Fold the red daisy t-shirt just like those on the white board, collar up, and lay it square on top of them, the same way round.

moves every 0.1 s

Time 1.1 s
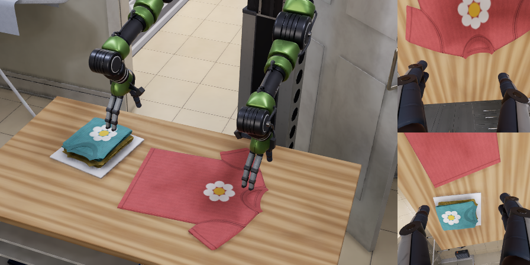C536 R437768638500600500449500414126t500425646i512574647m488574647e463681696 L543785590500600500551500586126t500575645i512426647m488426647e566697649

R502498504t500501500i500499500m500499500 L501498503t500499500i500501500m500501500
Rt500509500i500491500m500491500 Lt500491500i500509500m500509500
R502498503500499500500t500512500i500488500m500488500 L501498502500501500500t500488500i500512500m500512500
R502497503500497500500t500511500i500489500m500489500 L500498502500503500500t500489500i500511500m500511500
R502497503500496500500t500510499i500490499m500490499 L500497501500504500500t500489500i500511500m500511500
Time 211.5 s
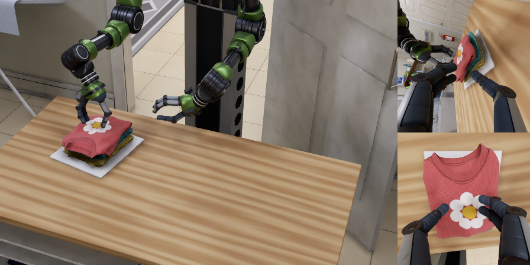C536 R405797670494599487409500541055t500463645i512535646m488535646e427742763 L461795682404529500529594516025t500522646i512479646m488479647e544746756

R507507513
R505509511
R504512508
R502514504
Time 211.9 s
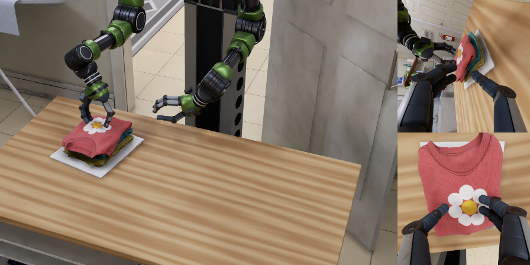C536 R407800674494599487409500541055t500463645i512535646m488536646e429744767 L461795682404529500529594516025t500522646i512479646m488479647e544746756

R501515502
R500515501
R500514501
R500512501
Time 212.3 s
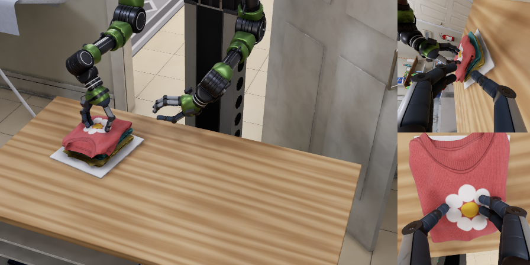C536 R407805674494599488409500541055t500463645i512535646m488536646e429744767 L461795682404529500529594516025t500522646i512479646m488479647e544746756

R500510501
R501508501
R501505501
R501504501
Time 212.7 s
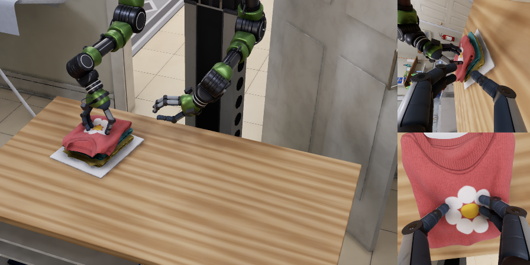C536 R407807674494599487409500541055t500463645i512535646m488536646e429744767 L461795682404529500529594516025t500522646i512479646m488479647e544746756

Rm500500501
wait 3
R500501501
R500500501t500499500
R501498501
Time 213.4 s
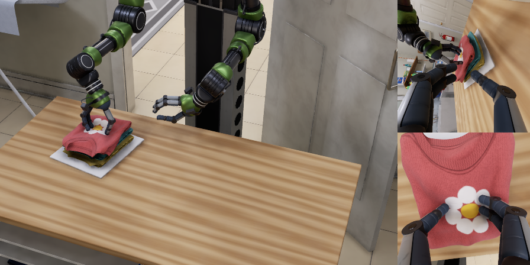C536 R407807674494599488409499541055t500463645i512535646m488536646e429743767 L461795682404529500529594516025t500522646i512479646m488479647e544746756

R501495502m500500501
R502490502
R502486503499499500500
R504483504
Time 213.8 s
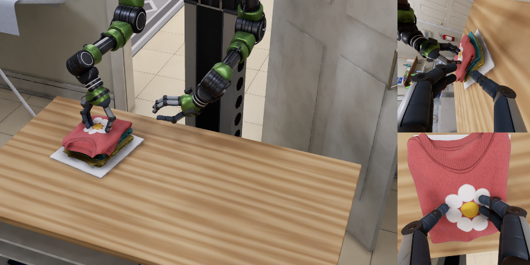C536 R407804674494599487409500541056t500463645i512535646m488536647e429744767 L461795682404529500529594516025t500522646i512479646m488479647e544746756

R506482506
R508482508500499500500
R510484510m500500499
R511486511
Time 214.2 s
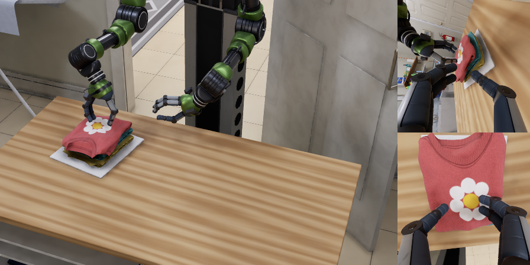C536 R410799677494599487408500540055t500463645i512535646m488536647e430745770 L461795682404529500529594516025t500522646i512479646m488479647e544746756

R513489513500499499500
R514494514
R515497515500499500500
R514502515500499500500
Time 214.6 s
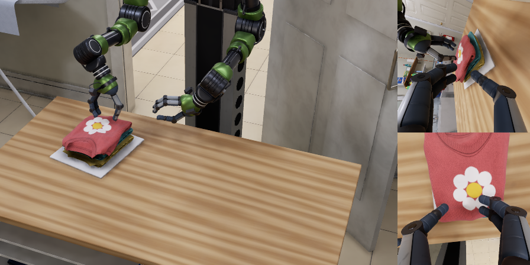C536 R414797681494599487408500539056t500463645i512535646m488536646e433746775 L461795682404529500529594516025t500522646i512479646m488479647e544746756

R514506514
R512510512500499500500
R511514511
R507517508
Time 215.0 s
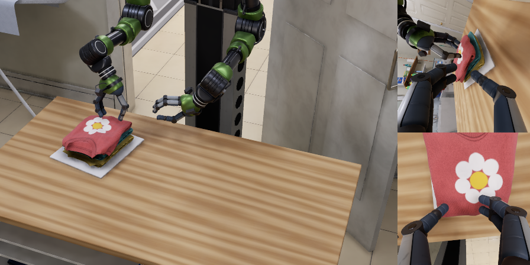C536 R418800685494599487408500538056t500463645i512535646m488536646e435747779 L461795682404529500529594516025t500522646i512479646m488479647e544746756

R505519506
R502518503
R501517502
R501514501
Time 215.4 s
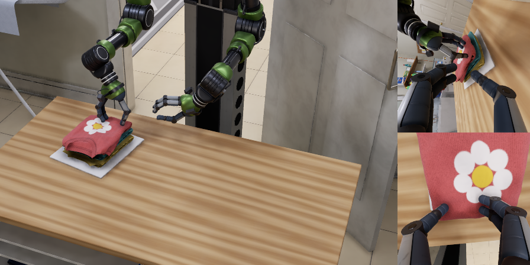C536 R419807686495599487408500538056t500463645i512535646m488536646e436747781 L461795682404529500529594516025t500522646i512479646m488479647e544746756

R501511501
R500508500
R500505501
Rt500501500
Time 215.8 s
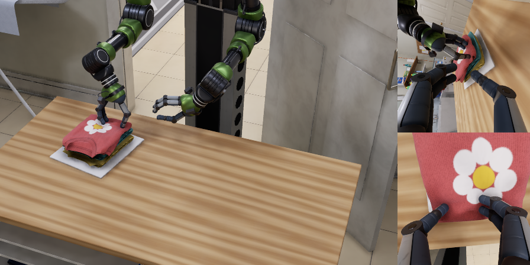C536 R419809686494599487408500538056t500463645i512536646m488535646e436747780 L461795682404529500529594516025t500522646i512479646m488479647e544746756

R500503501i500500501m500500501
hold
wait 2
R500500501m500501500
R500498501
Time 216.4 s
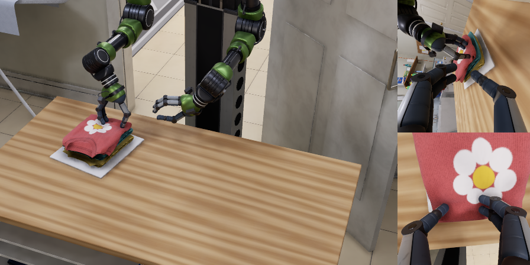C536 R419808686494599487408499538055t500463645i512536647m488535647e436747780 L461795682404529500529594516025t500522646i512479646m488479647e544746756

R500494501
R501489501
R501484501i500501500
R501480501
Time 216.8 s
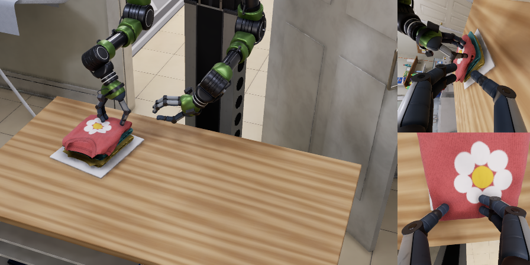C536 R419805686494599487408500538055t500464645i512536647m488536647e436747781 L461795682404529500529594516025t500522646i512479646m488479647e544746756

R500478502
R500479502i500499500
R500485501i500499500
hold
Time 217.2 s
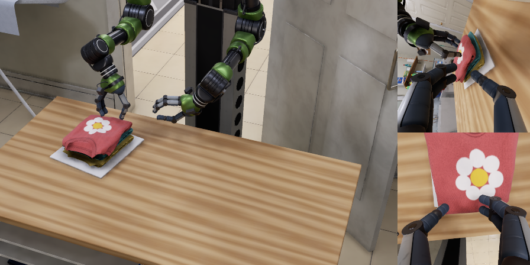C536 R419799686494599487408500538055t500464645i512536647m488536647e436747781 L461795682404529500529594516025t500522646i512479646m488479647e544746756

hold
hold
hold
R501498501t500491500i500508500m500508500 L501498501t500508500i500492500m500492500
R500496501t500483500i500517500m500516500 L502498500t500517500i500483500m500483500
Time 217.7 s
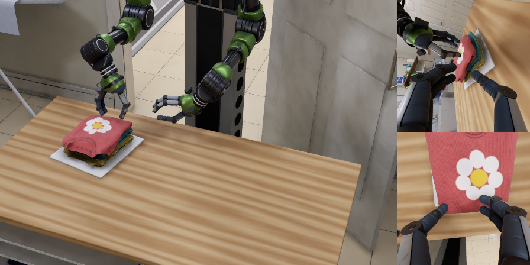C536 R419798686494599487408500538063t500460646i512539647m488539647e436747781 L461795682404529500529594516032t500525646i512476647m488476647e544746756

R500494501499499501500t500476500i500524500m500523500 L503496500t500524500i500476500m500476500
R500491502t500477501i500524500m500527500 L504495498t500527500i500473500m500473500
R500488503498499501500t500477499i500524499m500519500 L505492497t500527500i500472500m500472500
R500484504498499502500t500484499m500514499 L507490496t500521499i500479499m500479499
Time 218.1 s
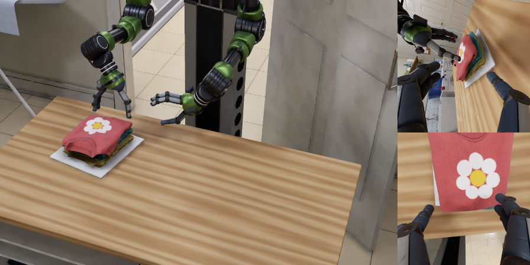C536 R419795686494599485407500537121t500430646i512569647m488568647e436747781 L462793681404529500529594516096t500557646i512444647m488444647e544746756

R499481505497499502500m500508499 L509488495t500512499i500487499
R498479507497498503500t500497500 L511488494
R497477509497498503500 L512487492i500498500m500498500
R496477511497498503500 L512487490
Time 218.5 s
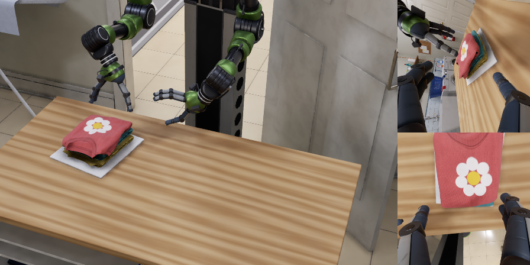C536 R418788688491598482407498536126t500425645i512574646m488574646e437747784 L466789678404529500529594516112t500565646i512436646m488436646e543746757

R496477513497498503500 L513487490
R495479515497499503500 L513488490
R494480517497499503500 L513488490
R493481518496499503500 L514489489
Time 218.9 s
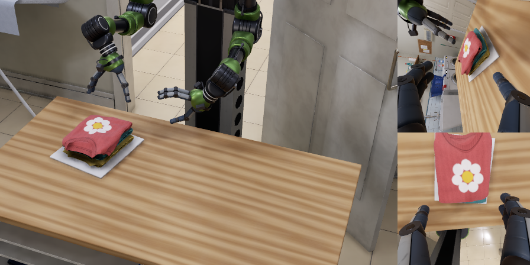C536 R416781693488597478406496534126t500425645i512574646m488574646e438748788 L470785675404529500529594516112t500565646i512436646m488436647e540746755

R493483520496498503500 L514489489
R493484521496498503500 L514489488
R492487522497498503500 L514490488
R491488522497498504500 L514491487
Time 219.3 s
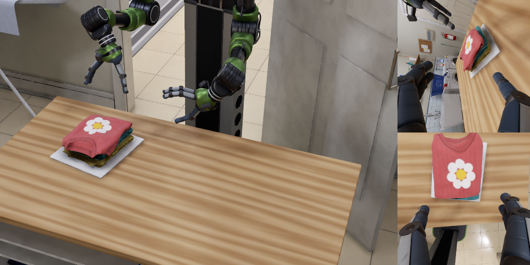C536 R413776699485595473405495532126t500425645i512574646m488574646e440748793 L475782671404529500529594516112t500565646i512436646m488436647e539747753

R491490523497498504500 L514492487
R491491524497498503500 L514492487
R491492525497499503500 L514492487
R491493524497499503500 L514493487
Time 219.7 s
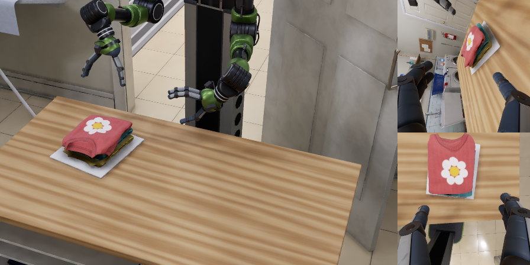C536 R409773707482594469405492531126t500425645i512574646m488574646e444748799 L479779666404529500529594516112t500565646i512436646m488436647e537747750

R491494524497499503500 L514493487
R492495524497498503500 L513494487
R492496522497498503500 L512495489
R493497520497499503500 L511495490
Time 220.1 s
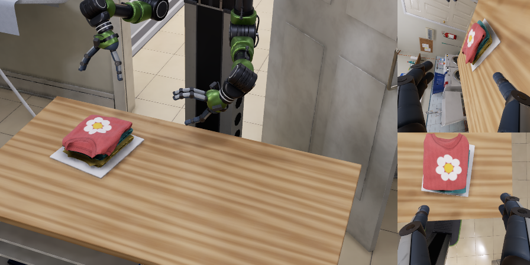C536 R406772714480592465405490529126t500425645i512574646m488574646e448747804 L484778662404529500529594516112t500565646i512436646m488436647e536748745

R494498516498499502500 L509496492
R496498513 L507497494
R497499509499499501500 L505498496
R498499506 L503498497
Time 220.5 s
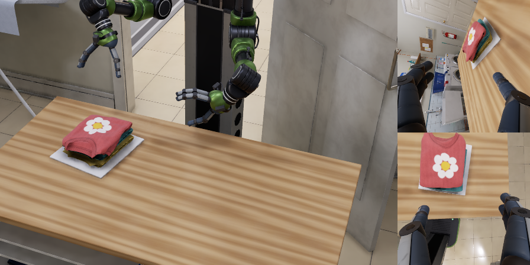C536 R405771718479591464405490528126t500425645i512574646m488574646e451746806 L486777659404529500529594516112t500565646i512436646m488436647e536748743

R499500504 L502499499
hold
hold
hold
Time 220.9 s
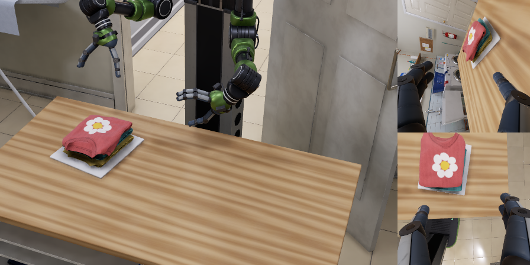C536 R404772718479591463405489528126t500425645i512574646m488574646e452746807 L486777659404529500529594516112t500565646i512436646m488436647e536748742

hold
hold
hold
hold
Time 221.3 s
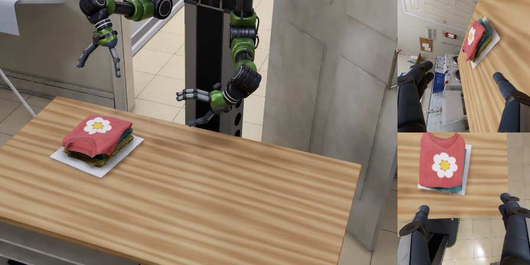C536 R404772718479591463405489528126t500425645i512574646m488574646e452746807 L486777659404529500529594516112t500565646i512436646m488436647e536748742

done
